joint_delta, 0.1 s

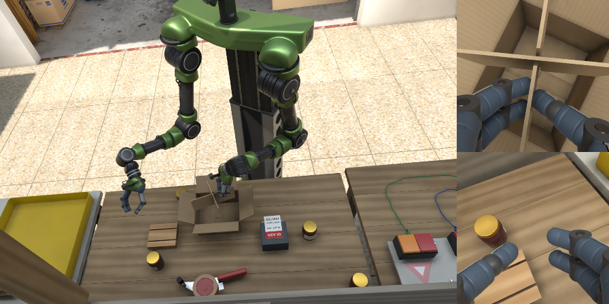R joints 16 6 102 56 -89 52, 621 -231 1032, 72 16 -68, 22 -98 0, 26, tips 0 -22 146, 12 21 146, -12 22 147. L joints -16 -21 132 42 -100 72, 348 57 1003, 38 -18 -91, -58 -81 -8, 0, tips 0 6 145, 12 -8 146, -12 -9 146. Torso joints 744. Base. Camera 955 651 2273, -50 -41 -76, -52 85 -12

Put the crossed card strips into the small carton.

R500500499500500500501t500499500i500500500m500500500 L504478495498522484501t500485492i500511495m500511495 B500500500
